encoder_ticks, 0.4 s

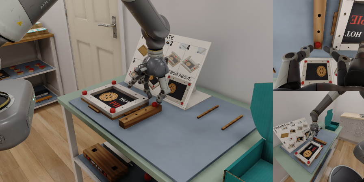R joints -4 45 24 95 -34 52 -92, 602 225 87, -2 4 -100, -41 91 4, 32, tips 0 -29 176, 30 125 156, 0 27 178, -30 125 157. Torso joints 777. Base. Camera 298 -665 563, 22 87 -43, 96 -27 -4
2002,2557,2319,3126,1659,2645,1000,32,0,-29,176,30,125,156,0,27,178,-30,125,157,777,0,0,2048

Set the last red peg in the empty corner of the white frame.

2000,2561,2318,3125,1656,2642,999,32,0,-29,176,30,125,156,0,27,178,-30,125,157,777,0,0,2048
